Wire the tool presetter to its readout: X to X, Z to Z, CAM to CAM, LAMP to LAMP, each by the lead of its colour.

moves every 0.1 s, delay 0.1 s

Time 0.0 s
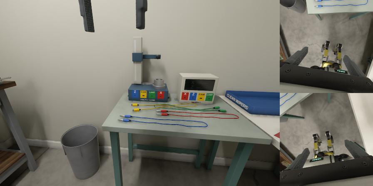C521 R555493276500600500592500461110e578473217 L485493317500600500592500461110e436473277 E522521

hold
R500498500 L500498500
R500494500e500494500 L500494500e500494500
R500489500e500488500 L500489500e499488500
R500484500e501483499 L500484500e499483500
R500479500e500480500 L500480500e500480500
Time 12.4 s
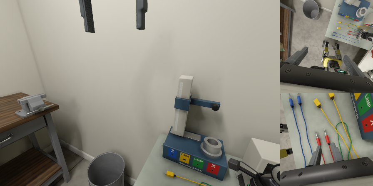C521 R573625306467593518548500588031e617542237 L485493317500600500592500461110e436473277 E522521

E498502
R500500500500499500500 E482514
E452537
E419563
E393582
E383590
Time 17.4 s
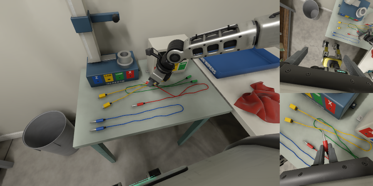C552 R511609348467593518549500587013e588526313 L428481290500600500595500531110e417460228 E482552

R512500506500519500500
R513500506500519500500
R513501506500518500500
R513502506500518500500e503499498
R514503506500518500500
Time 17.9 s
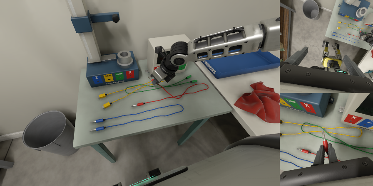C552 R518609351475593528576500565013e591527311 L428481290500600500595500531110e417460228 E482552

R515503507500518499500
R516503507500518500500
R515505508500518500500
R514508509500517500500
R509515512500513500500
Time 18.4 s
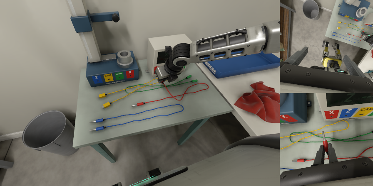C552 R526611355486593535593500536013e593527310 L428481290500600500595500531110e417460228 E482552

R504521515500508500500
R500517516500504500500e486505509
R498509513
R498502508
hold
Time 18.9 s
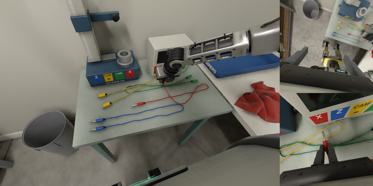C553 R528618362492593536597500522013e588530313 L428480290500600500595500531110e417460228 E482552

R500500500
hold
hold
hold
R500500507
R499500513
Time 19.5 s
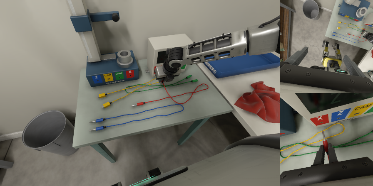C552 R528618363491593536597500522013e587530313 L428480290500600500595500531110e417460228 E482552

R498500514
R498500511
R498500508
R498500505
R499500504
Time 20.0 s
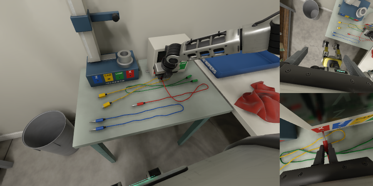C552 R527618369492593536597500522013e584531315 L428480290500600500595500531110e417460228 E482552

R499500505
R498500508
R497500511
R497500512
R497500514501500500500
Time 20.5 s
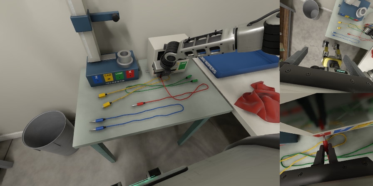C552 R526618373492593536597500522013e582532316 L428480290500600500595500531110e417460228 E482552

R497499516502500500500
R496499519503500501500
R496498518504500501500
R497498517
R497498517
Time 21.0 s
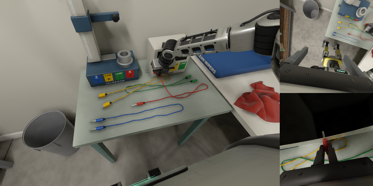C552 R525619377492593536597500523013e578533318 L428480290500600500595500531110e417460229 E482552

R497498516
R498499510503500501500e498498501
R500499503501500501500e501497500
R500500501e501497500
R500500499501500500500e502499499
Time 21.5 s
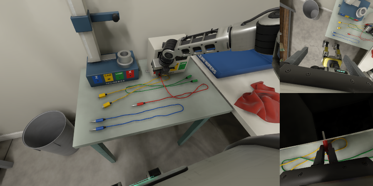C552 R525619376492593536597500522013e579532317 L428481290500600500595500531110e417460228 E482552

Re500499500
hold
hold
R500500499500500500518
hold
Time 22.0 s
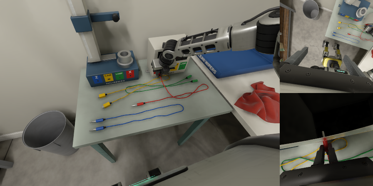C552 R525619376492593537597500522013e579532317 L428481290500600500595500531110e417460228 E482552

hold
hold
R501498500
R501491497500499500500
R501484493500498500500
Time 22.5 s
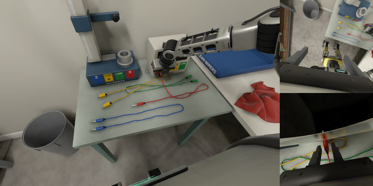C552 R525618376492593536597500523031e579532317 L428481290500600500595500531110e417460228 E482552

R498482487500493500500
R495484484500488500500
R493490483500484500500
R492495483500482500500
R491498483499482500500
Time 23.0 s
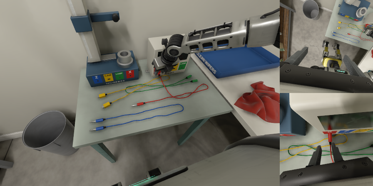C552 R523610368485593534591500542031e585528314 L428481290500600500595500531110e417460228 E482552

R491499484499482500500
R491500484500481500500
R491500484500481500500e503497498
R491500483500481500500
R491499483500481500500
